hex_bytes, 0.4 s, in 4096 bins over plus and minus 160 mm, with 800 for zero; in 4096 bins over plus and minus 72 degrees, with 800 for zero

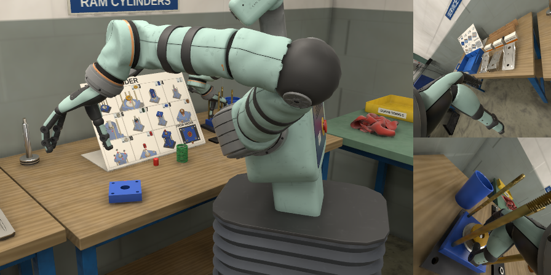R 63 529 1779, 8 100 0, 90 -7 43, 23, tips 14 15 91, 13 63 91, 5 38 52. L -220 267 720, 0 100 0, 100 0 3, 81, tips 13 10 103, 18 -89 104, 3 -90 105. Base. Camera 576, 0 33 94, 100 -1 0

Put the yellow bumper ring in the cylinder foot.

80A7F486A800800800E58800800800800800800800800800800800800800800800000800800800800800800800800800800800800
